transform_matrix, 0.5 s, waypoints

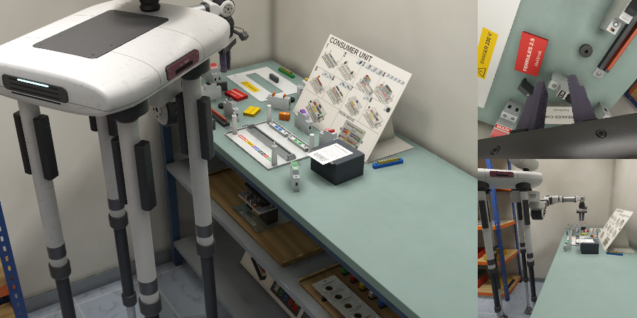R 769 139 137, 0 -1 -100, -99 -14 0, 27. Base. Camera -1208 -1036 1077, 75 43 -50, 48 -87 -3
matrix: 0.144 -0.990 0.003 0.769 -0.990 -0.144 -0.005 0.139 0.006 -0.002 -1.000 0.137; gripper: 0.027
base: 0.000 0.000 0.000

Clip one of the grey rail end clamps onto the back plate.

matrix: 0.556 -0.831 0.009 0.835 -0.831 -0.556 0.001 0.207 0.004 -0.008 -1.000 0.080
